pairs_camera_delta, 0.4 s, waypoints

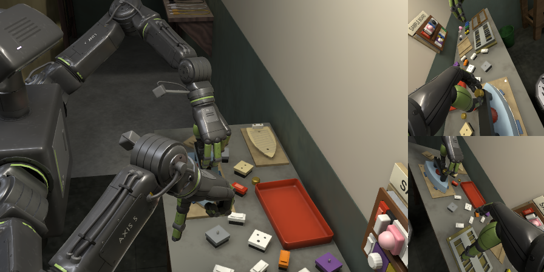R -5 151 807, -3 83 55, 72 -37 59, 96, tips 15 -12 123, 23 106 124, 6 106 125, -10 40 66, -21 39 60. L 5 60 1100, -2 84 55, -43 -50 75, 15, tips 14 -30 124, 25 -60 126, 6 -61 125, -10 -41 58, -21 -40 52. Base. Camera 782, 3 -84 -55

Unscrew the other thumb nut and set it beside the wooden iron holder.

R: position x=+0 y=+1 z=-1 rotation rx=+0.0 ry=-0.3 rz=-0.3 thumb thumb_x=+0 thumb_y=+0 thumb_z=+0 index index_x=+0 index_y=+0 index_z=+0 middle middle_x=+0 middle_y=+0 middle_z=+0 ring ring_x=+0 ring_y=+0 ring_z=+0 little little_x=+0 little_y=+0 little_z=+0 | L: position x=-1 y=+1 z=-1 rotation rx=+0.6 ry=-27.7 rz=-18.0 grip=-14 thumb thumb_x=+2 thumb_y=-14 thumb_z=-4 index index_x=-2 index_y=+10 index_z=-3 middle middle_x=+0 middle_y=+6 middle_z=-3 ring ring_x=-1 ring_y=-1 ring_z=-1 little little_x=+0 little_y=+0 little_z=-1 | base forward=+0 left=+0 turn_left=+0.0
